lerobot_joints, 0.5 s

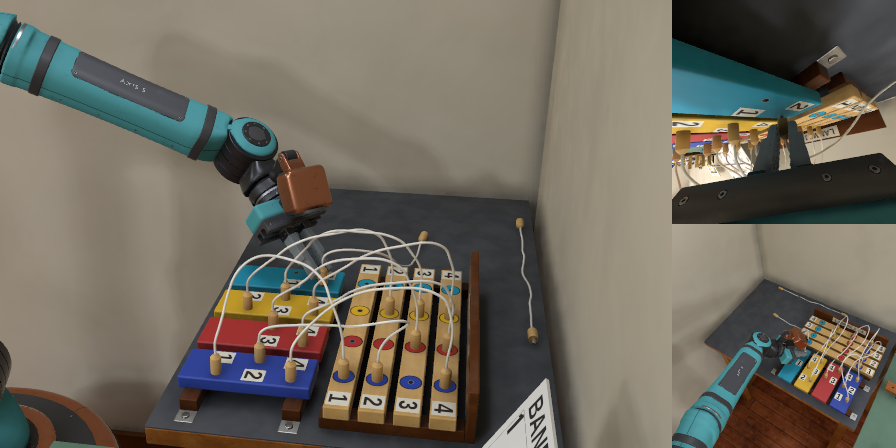R joints 21 -5 123 -63 49 96, 558 -354 63, 14 -78 -61, 98 18 0, 13. Base. Camera 45 -1278 642, 46 78 -43, 86 -51 0
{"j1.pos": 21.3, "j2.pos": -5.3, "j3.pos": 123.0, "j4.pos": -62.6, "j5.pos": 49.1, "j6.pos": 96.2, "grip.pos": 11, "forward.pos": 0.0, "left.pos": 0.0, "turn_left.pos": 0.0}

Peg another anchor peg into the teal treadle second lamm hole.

{"j1.pos": 21.5, "j2.pos": -4.6, "j3.pos": 123.9, "j4.pos": -63.5, "j5.pos": 48.0, "j6.pos": 97.8, "grip.pos": 0, "forward.pos": 0.0, "left.pos": -0.1, "turn_left.pos": 0.0}
